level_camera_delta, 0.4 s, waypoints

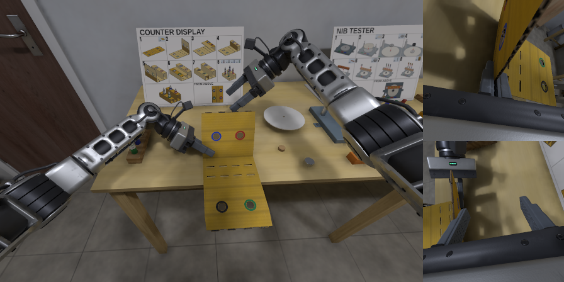R 65 288 478, -71 71 -4, -6 0 100, 85. L -4 404 360, 83 53 -17, 5 -38 -93, 2. Base. Head 0 45. Camera 1206, 0 70 71, 100 0 0

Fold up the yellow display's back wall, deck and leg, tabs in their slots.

R503498464504500501500 L500502500500500500498 B500500500
